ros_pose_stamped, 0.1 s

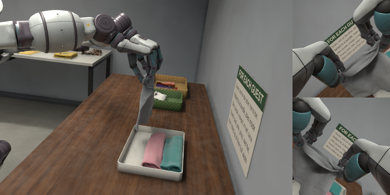R 1028 -181 1114, 31 -2 -95, 94 14 31, 3, tips 21 43 155, 30 67 155, 5 65 156. L 1037 -28 1112, 31 -1 -95, -93 21 -30, 6, tips 22 -39 154, 29 -67 155, 6 -65 155. Base. Camera 1151 -1237 1402, -10 94 -33, 99 14 9
right_pose: {position: {x: 1.0275, y: -0.1807, z: 1.1139}, orientation: {x: 0.648, y: 0.745, z: 0.098, w: 0.124}}
right_gripper: {position: 0.0030}
right_thumb: {thumb_x: 0.0209, thumb_y: 0.0427, thumb_z: 0.1546}
right_index: {index_x: 0.0297, index_y: 0.0669, index_z: 0.1554}
right_middle: {middle_x: 0.0049, middle_y: 0.0652, middle_z: 0.1557}
left_pose: {position: {x: 1.0368, y: -0.0281, z: 1.1123}, orientation: {x: -0.621, y: 0.768, z: -0.103, w: 0.116}}
left_gripper: {position: 0.0060}
left_thumb: {thumb_x: 0.0217, thumb_y: -0.0395, thumb_z: 0.1535}
left_index: {index_x: 0.0292, index_y: -0.0669, index_z: 0.1555}
left_middle: {middle_x: 0.0057, middle_y: -0.0648, middle_z: 0.1549}
base: {forward: 0.0000, left: 0.0000, turn_left: 0.000}

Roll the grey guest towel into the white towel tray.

right_pose: {position: {x: 1.0270, y: -0.2125, z: 1.1128}, orientation: {x: 0.648, y: 0.745, z: 0.097, w: 0.124}}
right_gripper: {position: 0.0000}
right_thumb: {thumb_x: 0.0228, thumb_y: 0.0620, thumb_z: 0.1486}
right_index: {index_x: 0.0291, index_y: 0.0554, index_z: 0.1511}
right_middle: {middle_x: 0.0059, middle_y: 0.0574, middle_z: 0.1518}
left_pose: {position: {x: 1.0365, y: -0.0598, z: 1.1113}, orientation: {x: -0.620, y: 0.767, z: -0.106, w: 0.122}}
left_gripper: {position: 0.0003}
left_thumb: {thumb_x: 0.0227, thumb_y: -0.0560, thumb_z: 0.1490}
left_index: {index_x: 0.0291, index_y: -0.0543, index_z: 0.1506}
left_middle: {middle_x: 0.0066, middle_y: -0.0598, middle_z: 0.1519}
base: {forward: 0.0000, left: 0.0001, turn_left: 0.000}
